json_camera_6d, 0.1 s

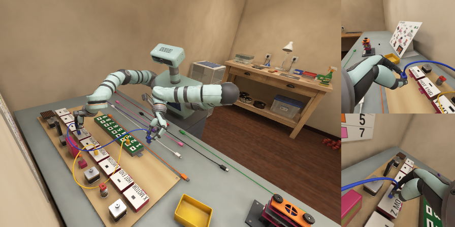R -446 70 743, -32 91 27, -74 -42 53, 0, tips 14 32 104, 14 48 104, 6 37 61. L -79 100 616, -55 83 -12, -74 -42 52, 5, tips 15 -25 105, 16 -48 105, 6 -38 53. Base. Camera 565, 12 -85 -51
{"right": {"position": [-0.446, 0.070, 0.743], "rotation": [-0.596, 0.033, -0.802, -0.736, -0.421, 0.530], "gripper": 0.000, "thumb": [0.014, 0.032, 0.104], "index": [0.014, 0.048, 0.104], "middle": [0.006, 0.037, 0.061]}, "left": {"position": [-0.079, 0.100, 0.616], "rotation": [-0.382, -0.378, -0.843, -0.742, -0.419, 0.524], "gripper": 0.005, "thumb": [0.015, -0.025, 0.105], "index": [0.016, -0.048, 0.105], "middle": [0.006, -0.038, 0.053]}, "base": [0.000, 0.000, 0.000]}

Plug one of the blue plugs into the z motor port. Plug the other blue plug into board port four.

{"right": {"position": [-0.448, 0.083, 0.751], "rotation": [-0.598, 0.039, -0.800, -0.737, -0.420, 0.530], "gripper": 0.000, "thumb": [0.014, 0.042, 0.101], "index": [0.015, 0.039, 0.101], "middle": [0.006, 0.036, 0.059]}, "left": {"position": [-0.079, 0.100, 0.616], "rotation": [-0.383, -0.379, -0.843, -0.742, -0.417, 0.525], "gripper": 0.000, "thumb": [0.017, -0.041, 0.100], "index": [0.017, -0.033, 0.099], "middle": [0.006, -0.038, 0.053]}, "base": [0.000, 0.000, 0.000]}
